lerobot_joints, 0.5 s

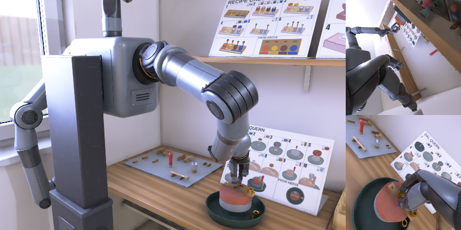R joints -39 76 -20 127 8 -22 48, 338 -329 129, 0 0 -100, 95 31 0, 22, tips 17 28 124, 25 67 125, 6 67 125, -13 40 66. L joints -53 13 -20 63 -9 104 -91, 92 265 114, 88 34 32, -28 93 -22, 96, tips 17 13 122, 29 -106 123, 6 -107 125, -18 -107 121. Torso joints 851. Base. Camera -547 -792 614, 73 64 -23, 66 -75 0
{"right_j1.pos": -39.4, "right_j2.pos": 75.8, "right_j3.pos": -19.6, "right_j4.pos": 126.5, "right_j5.pos": 7.7, "right_j6.pos": -21.9, "right_j7.pos": 48.0, "right_grip.pos": 23, "right_thumb_x.pos": 16.9, "right_thumb_y.pos": 28.3, "right_thumb_z.pos": 123.9, "right_index_x.pos": 25.3, "right_index_y.pos": 67.3, "right_index_z.pos": 125.1, "right_middle_x.pos": 5.6, "right_middle_y.pos": 67.0, "right_middle_z.pos": 125.1, "right_ring_x.pos": -13.1, "right_ring_y.pos": 40.2, "right_ring_z.pos": 66.3, "left_j1.pos": -52.7, "left_j2.pos": 13.3, "left_j3.pos": -19.8, "left_j4.pos": 62.5, "left_j5.pos": -9.5, "left_j6.pos": 103.6, "left_j7.pos": -90.6, "left_grip.pos": 100, "left_thumb_x.pos": 16.8, "left_thumb_y.pos": 12.6, "left_thumb_z.pos": 122.0, "left_index_x.pos": 29.1, "left_index_y.pos": -106.0, "left_index_z.pos": 123.5, "left_middle_x.pos": 5.6, "left_middle_y.pos": -106.9, "left_middle_z.pos": 124.6, "left_ring_x.pos": -18.0, "left_ring_y.pos": -107.0, "left_ring_z.pos": 121.0, "t1.pos": 851.5, "forward.pos": 0.0, "left.pos": 0.0, "turn_left.pos": 0.0}

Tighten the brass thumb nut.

{"right_j1.pos": -39.0, "right_j2.pos": 45.5, "right_j3.pos": -18.7, "right_j4.pos": 128.8, "right_j5.pos": -10.6, "right_j6.pos": -53.1, "right_j7.pos": 64.8, "right_grip.pos": 4, "right_thumb_x.pos": 18.5, "right_thumb_y.pos": 45.0, "right_thumb_z.pos": 118.5, "right_index_x.pos": 24.3, "right_index_y.pos": 57.5, "right_index_z.pos": 122.3, "right_middle_x.pos": 5.6, "right_middle_y.pos": 59.1, "right_middle_z.pos": 121.3, "right_ring_x.pos": -13.1, "right_ring_y.pos": 40.2, "right_ring_z.pos": 63.4, "left_j1.pos": -52.5, "left_j2.pos": 13.2, "left_j3.pos": -19.8, "left_j4.pos": 62.1, "left_j5.pos": -9.4, "left_j6.pos": 103.7, "left_j7.pos": -90.6, "left_grip.pos": 100, "left_thumb_x.pos": 16.8, "left_thumb_y.pos": 12.6, "left_thumb_z.pos": 122.0, "left_index_x.pos": 29.1, "left_index_y.pos": -105.9, "left_index_z.pos": 123.5, "left_middle_x.pos": 5.6, "left_middle_y.pos": -106.9, "left_middle_z.pos": 124.6, "left_ring_x.pos": -18.0, "left_ring_y.pos": -107.0, "left_ring_z.pos": 121.0, "t1.pos": 852.6, "forward.pos": 0.0, "left.pos": -0.1, "turn_left.pos": 0.0}
